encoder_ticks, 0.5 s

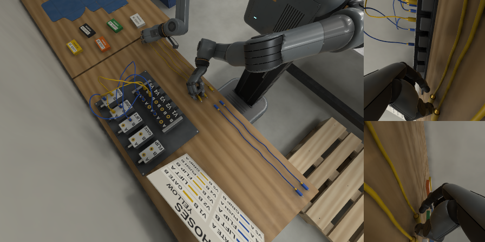R joints 12 93 -63 121 -8 -77 81, 437 -509 22, -1 -75 -66, 96 -19 20, 11, tips 17 27 124, 25 65 125, 6 44 75, -13 40 67. L joints 98 1 -116 100 62 -107 111, 446 -37 24, 17 72 -67, -98 5 -19, 11, tips 16 -27 124, 25 -65 125, 6 -44 75, -13 -40 67. Torso joints 634. Base. Camera 729 240 754, -18 -29 -94, -78 62 -5
2185,3111,1328,3428,1959,1167,2973,11,17,27,124,25,65,125,6,44,75,-13,40,67,3166,2057,724,3185,2748,830,3307,11,16,-27,124,25,-65,125,6,-44,75,-13,-40,67,634,0,0,2048

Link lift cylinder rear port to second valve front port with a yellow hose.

2183,3097,1325,3413,1951,1171,2975,11,17,27,124,25,65,124,6,44,75,-13,40,66,3157,2051,717,3173,2743,836,3308,11,17,-27,124,25,-65,125,6,-44,75,-13,-40,67,634,0,0,2048
